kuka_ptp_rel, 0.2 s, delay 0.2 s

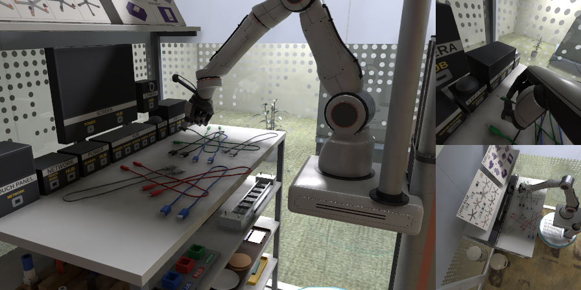R joints 9 21 113 -79 29 130, 699 -170 37, 42 12 -90, 26 -97 -1, 0, tips 24 53 154, 26 79 156, 9 62 93, -14 57 83, -30 58 75. Torso joints 495. Base. Camera -9 1059 415, 39 -87 -30, -91 -41 -1

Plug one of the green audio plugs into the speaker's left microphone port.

PTP_REL {A1 -0.08, A2 2.50, A3 -2.03, A4 -1.21, A5 0.88, A6 2.13}
GRIP(0.5)
SET_thumb({thumb_x 0.2, thumb_y 3.1, thumb_z -1.2})
SET_index({index_x 1.2, index_y -2.1, index_z -1.0})
SET_middle({middle_x 0.0, middle_y 1.9, middle_z -1.7})
SET_ring({ring_x 0.1, ring_y 1.2, ring_z -0.2})
SET_little({little_x -0.2, little_y 0.6, little_z -1.0})
